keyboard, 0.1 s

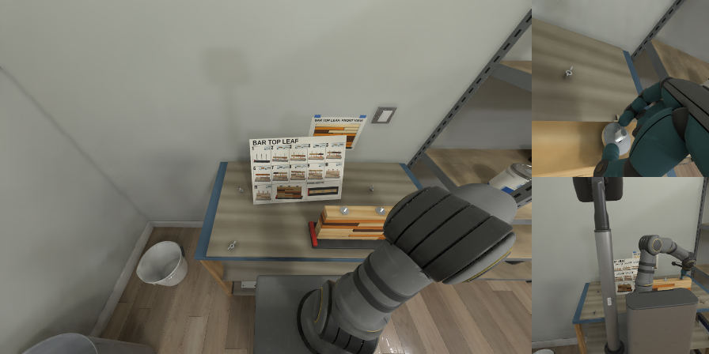R 501 504 321, -13 98 13, 65 -1 76, 14, tips 14 20 90, 15 56 92, 5 37 57. Base. Head 0 47. Camera 713, 0 73 68, 100 0 0

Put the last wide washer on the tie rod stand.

> x14
